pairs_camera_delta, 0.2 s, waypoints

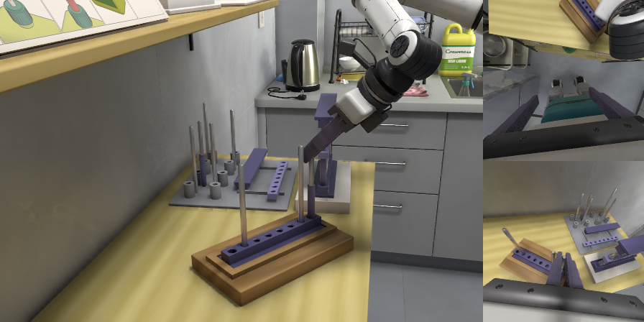R 124 -15 900, -53 56 63, 57 -31 76, 9. L 373 -79 642, 4 94 35, -4 -35 94, 128. Camera 493, -4 -94 -35

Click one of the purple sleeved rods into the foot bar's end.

R: position x=+0 y=+1 z=+0 rotation rx=-0.3 ry=+0.2 rz=-0.5 grip=+15 | L: position x=+0 y=-1 z=+0
